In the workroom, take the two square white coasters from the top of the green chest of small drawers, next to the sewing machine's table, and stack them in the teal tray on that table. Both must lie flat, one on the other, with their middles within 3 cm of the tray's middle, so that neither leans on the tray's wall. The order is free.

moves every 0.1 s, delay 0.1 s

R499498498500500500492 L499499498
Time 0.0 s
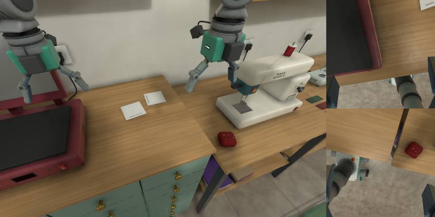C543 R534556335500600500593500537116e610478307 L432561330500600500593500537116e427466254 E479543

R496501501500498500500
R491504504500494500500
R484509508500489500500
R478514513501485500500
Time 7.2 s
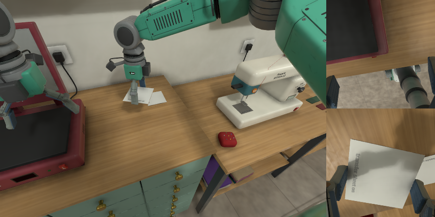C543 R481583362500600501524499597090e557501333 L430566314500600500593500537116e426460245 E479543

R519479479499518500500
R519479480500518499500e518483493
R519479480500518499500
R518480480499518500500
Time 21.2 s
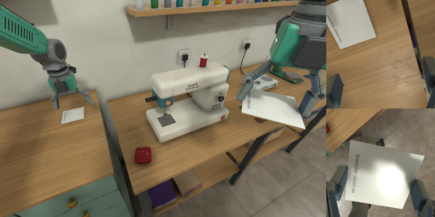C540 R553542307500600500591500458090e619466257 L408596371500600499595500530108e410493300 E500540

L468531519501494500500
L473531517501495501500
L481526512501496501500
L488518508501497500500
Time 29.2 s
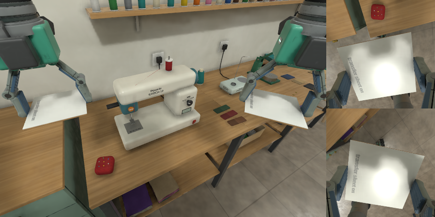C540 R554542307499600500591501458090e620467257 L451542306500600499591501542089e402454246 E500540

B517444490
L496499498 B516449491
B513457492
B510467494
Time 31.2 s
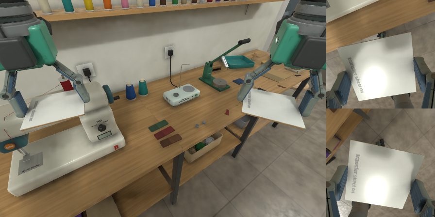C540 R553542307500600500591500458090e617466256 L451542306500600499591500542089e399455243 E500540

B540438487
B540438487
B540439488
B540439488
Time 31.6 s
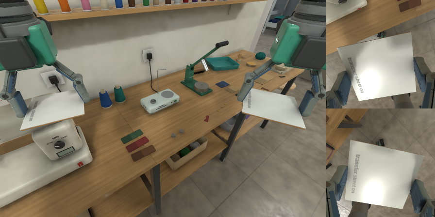C540 R553542307500600500591500458090e619466257 L451542306500600499591500542089e401455245 E500540

B539441488
B538443489
B536445489
B534448489
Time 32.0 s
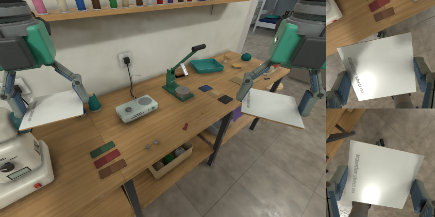C540 R553542307500600500591500458090e618466257 L450542306500600499591501542089e401455245 E500540

B532451490
B530455491
B527460492
B523465493
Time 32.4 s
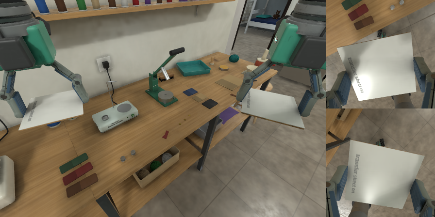C540 R552542307499600500591501458090e617466257 L450542306500600499591501542089e400455245 E500540

B520470494
B516476495
B513481496
B509487497
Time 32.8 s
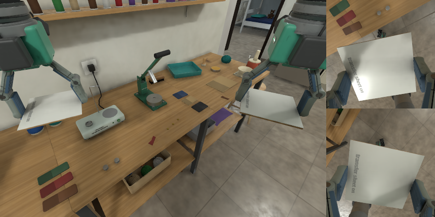C540 R552542307500600500591500458090e616466257 L449542306500600499591501542089e398455244 E500540

B504493499
B502497500
B504496499
B509491498
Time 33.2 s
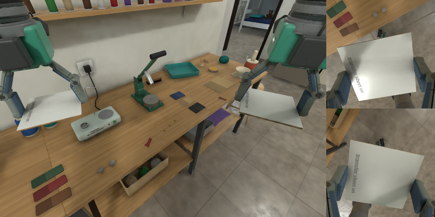C540 R552542307500600500591500458090e618466258 L450542306500600500591500542089e400455245 E500540

B515485497
B520480495
B525475494
B529471493
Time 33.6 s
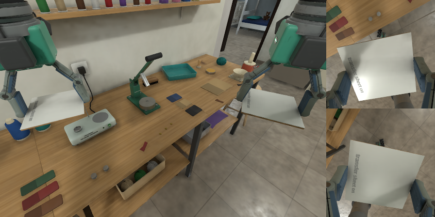C540 R554542307500600500591500458090e619466256 L451542306500600499591500542089e402455244 E500540

B534467492
B538464492
B541461491
B543458490
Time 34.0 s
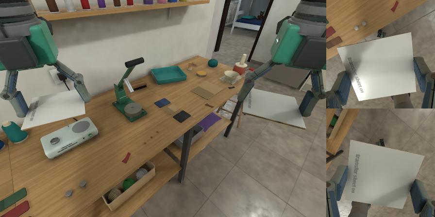C540 R553542307500600500591500458090e617466256 L451542306500600499591500542089e400455243 E500540

B546455489
B549453489
B550451488
B552449488
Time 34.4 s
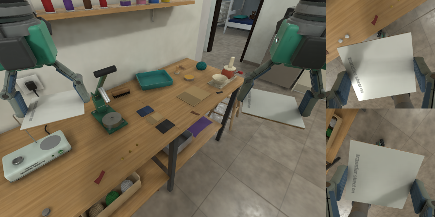C540 R553542307500600500591500458090e617466255 L451542306500600499591500542089e399455242 E500540

B552449488
B553448488
B552449488
B551450488
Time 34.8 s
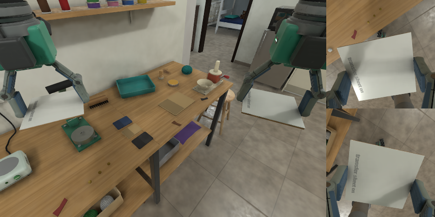C540 R553542307500600500591500458090e616466255 L450542306500600499591500542089e398455242 E500540

B550451488
B548453489
B545456490
B541459490
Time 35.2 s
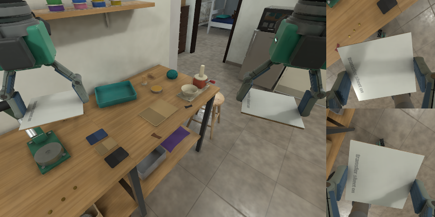C540 R552542307500600500591500458090e618466257 L450542306500600499591501542089e400455245 E500540

B539462491
B535466492
B531470493
B526474493
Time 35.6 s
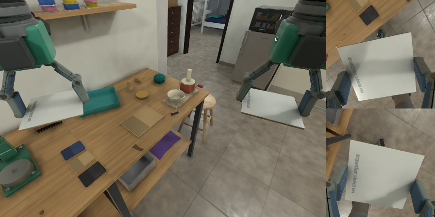C540 R552542307499600500591500458090e617466257 L450542306500600499591501542089e400455245 E500540

B522479495
B517484496
B513488497
B507493498
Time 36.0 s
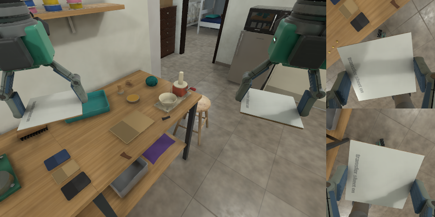C540 R552542307500600500591500458090e617466257 L449542306500600499591501542089e399455245 E500540

B504497499
B509496499
B520491497
B531485494
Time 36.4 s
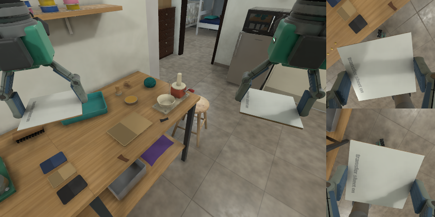C540 R553541307500600501591500458090e619466258 L450542306501600500591499542089e401455245 E500540

B541479492
B550475491
B555474491
B558473490
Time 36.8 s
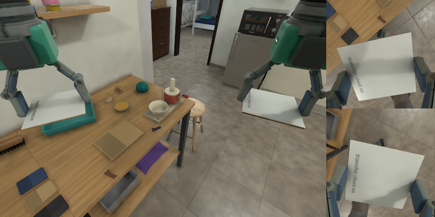C540 R553542307500600500591500458090e620467258 L451542306500600499591500542089e403455246 E500540

B557474490
B554475490
B548478491
B540482493
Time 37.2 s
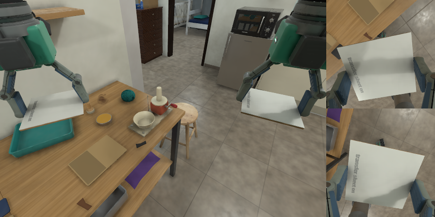C540 R552542307500600500591500458090e618466257 L450542306500600499591501542089e400455244 E500540

B530486495
B518491497
hold
hold
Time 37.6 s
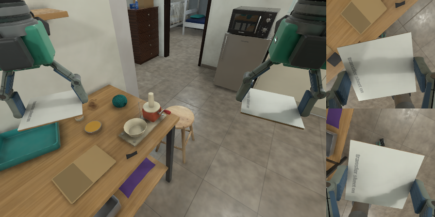C540 R552542307499600500591500458090e616466256 L450542305500600499591501542089e399455244 E500540

hold
hold
hold
hold
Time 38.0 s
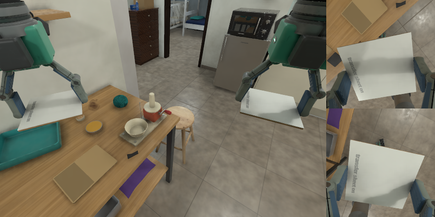C540 R552542307500600500591500458090e618466257 L450542306500600499591500542089e401455245 E500540

hold
hold
hold
hold
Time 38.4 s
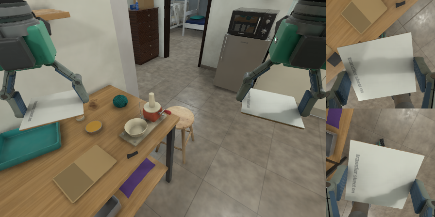C540 R553542307500600500591500458090e618466257 L450542306500600499591500542089e401455245 E500540

L492506502e490506509
L484514506e479513516
L474523511500499500500e469520522
L467529514e471521521
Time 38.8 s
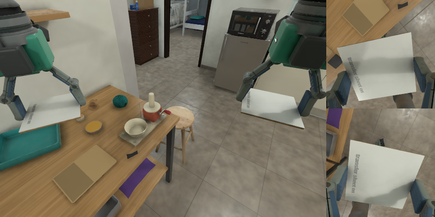C540 R553542307500600500591500458090e618466258 L444548309500600499591500542089e392460251 E500540

L463533515500499500500e477518517
L463534515501499500500e483516515
L463534516501498500500e485516515
L463533516e486517515
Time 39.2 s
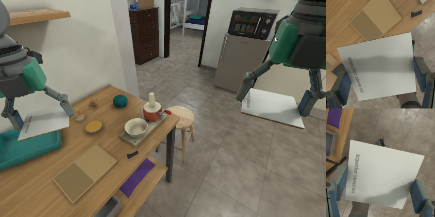C540 R553542307500600500591500458090e619466257 L429563316501600499590500544089e384467257 E500540

L463533517501499501500e486518516
L463534517501499501500e487519517
L463534516501499501500e487520517
L464533516501498501500e487522516
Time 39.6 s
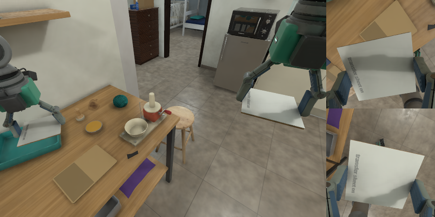C540 R553542307500600500591500458090e619466257 L411581324500600499589500546089e377476264 E500540

L464533517e492520517
L464533517501499500500e494520518
L463533517501499500500e491523517
L463533517e488527516
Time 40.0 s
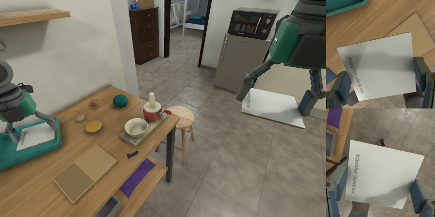C540 R553542307500600500591500458090e619466257 L397594331501600499588500547089e372485270 E500540

L462531517501499501500e488529515
L461530518501498501500
L461528518
L460527519501499500500
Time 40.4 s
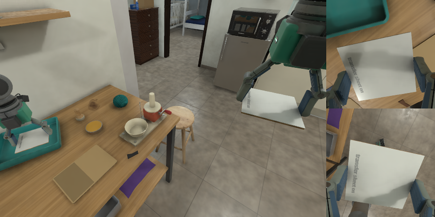C540 R553542307500600500591500458090e619466257 L378610339500600499587500549089e367498276 E500540

L460526519501499500500
L459524520501499501500e492535511
L459521520502498501500
L461519519
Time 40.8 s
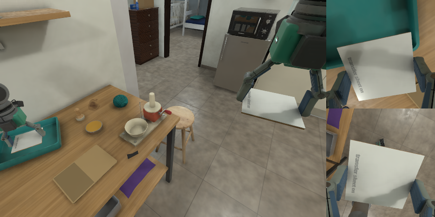C540 R553542307500600500591500458090e619466257 L360621348500600499586500551089e364513280 E500540

L469514515
L479508510
L490502506
hold
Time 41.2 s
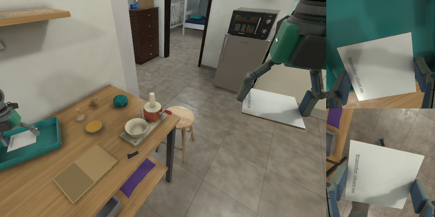C540 R553542307500600500591500458090e620466257 L352625351500600500586500551089e364521283 E500540

hold
L502497499500499500500
hold
L500499500500500500500
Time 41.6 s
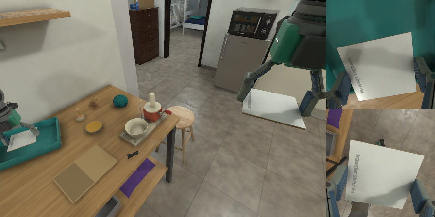C540 R553542307500600500591500458090e619466257 L352625352500600500585500552089e364521283 E500540

L497505505
L494512510
L491520514
L490524515
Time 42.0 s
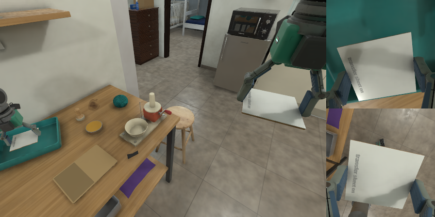C540 R553542307500600500591500458090e619466257 L349631356500600499586500552089e366528288 E500540

L493525510
L497522504
L500515500
L501509498
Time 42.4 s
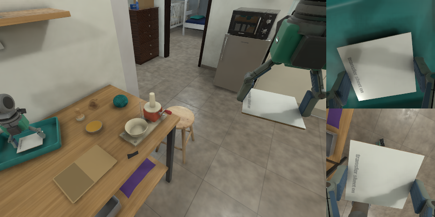C540 R553542307500600500591500458090e619466257 L347641359500600499586500552089e370539291 E500540

L501503498
L501499499500500500514
hold
hold
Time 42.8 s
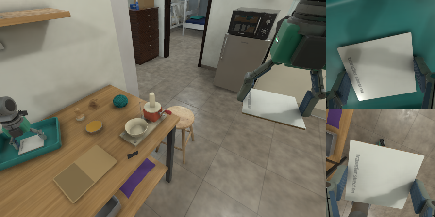C540 R553542307500600500591500458090e619466257 L347642359500600500586500552089e370540292 E500540

hold
hold
hold
hold
